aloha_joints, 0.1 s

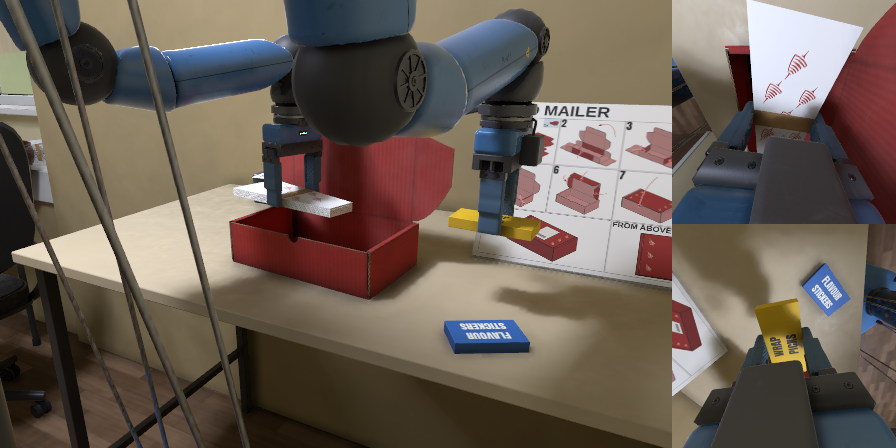R joints 12 2 101 0 -103 85, 441 -290 132, 0 0 -100, -99 11 0, 49. L joints -22 13 86 0 -99 96, 482 56 118, -1 1 -100, 96 -27 -1, 78. Torso joints 794. Base. Camera -215 -384 325, 85 44 -30, 46 -89 0
[-0.380, 0.222, 1.492, -0.004, -1.726, 1.673, 0.83, 0.203, 0.037, 1.770, 0.001, -1.802, 1.481, 0.52, 0.794, 0.000, 0.000, 0.000]

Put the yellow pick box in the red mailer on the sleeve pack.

[-0.471, 0.290, 1.371, 0.004, -1.667, 1.913, 0.80, 0.203, 0.036, 1.771, 0.002, -1.803, 1.480, 0.49, 0.794, 0.000, 0.000, 0.000]
